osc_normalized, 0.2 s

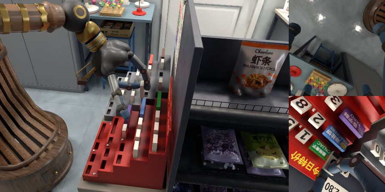R 857 -165 224, 60 11 -79, -19 98 0, 195, tips 0 -142 158, -11 0 160, 0 140 160, -32 0 184. L 426 613 404, 0 0 -100, 0 -100 0, 195, tips 0 110 179, 110 0 179, 0 -110 179, -110 0 179. Camera 1040 -727 665, -21 75 -62, 96 29 4

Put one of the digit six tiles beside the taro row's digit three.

[-0.047, -0.271, -0.069, 0.002, 0.005, 0.001, -1.00, 0.000, 0.000, 0.000, 0.000, 0.000, 0.000, 0.000, 0.000, 0.000, 0.000, 0.000, 0.000, 0.000, 0.000, 0.000, 0.000, 0.000, 0.000, -1.00, 0.000, 0.000, 0.000, 0.000, 0.000, 0.000, 0.000, 0.000, 0.000, 0.000, 0.000, 0.000]
